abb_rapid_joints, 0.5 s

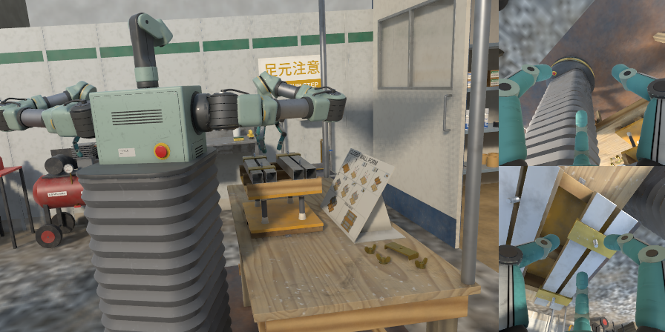R joints 83 59 -66 125 -134 136 89, 388 -286 299, 0 0 -100, -29 96 0, 64, tips 0 -40 146, 34 20 146, -34 20 147. L joints 105 82 -89 121 -126 128 -2, 350 424 314, 0 0 -100, 100 6 0, 84, tips 0 50 147, 43 -25 147, -43 -25 147. Torso joints 428. Base. Camera -1031 -499 537, 96 20 -21, 19 -98 -7
T_ROB_R: MoveAbsJ [82.7,59.4,-65.6,125.4,-133.6,135.6,88.6], vmax, fine, tool0;
T_ROB_R: g_MoveTo 63.5;
T_ROB_R: Set_thumb [0.0,-39.9,146.5];
T_ROB_R: Set_index [34.1,19.9,146.3];
T_ROB_R: Set_middle [-34.4,20.3,146.7];
T_ROB_L: MoveAbsJ [104.8,81.9,-89.1,120.8,-126.0,127.7,-2.0], vmax, fine, tool0;
T_ROB_L: g_MoveTo 83.7;
T_ROB_L: Set_thumb [0.0,50.0,146.8];
T_ROB_L: Set_index [42.9,-25.1,147.0];
T_ROB_L: Set_middle [-42.9,-25.3,146.7];
Set_torso [427.7];
Set_base [0.0,0.0,0.0];

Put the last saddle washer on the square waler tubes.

T_ROB_R: MoveAbsJ [77.4,80.8,-62.9,127.0,-129.1,128.7,83.2], vmax, fine, tool0;
T_ROB_R: g_MoveTo 70.4;
T_ROB_R: Set_thumb [0.0,-43.1,146.5];
T_ROB_R: Set_index [37.4,21.5,146.3];
T_ROB_R: Set_middle [-37.7,21.9,146.7];
T_ROB_L: g_MoveTo 84.2;
T_ROB_L: Set_thumb [0.0,50.3,146.9];
T_ROB_L: Set_index [42.6,-25.0,146.9];
T_ROB_L: Set_middle [-43.6,-25.7,146.9];
Set_base [-0.2,-0.1,0.0];
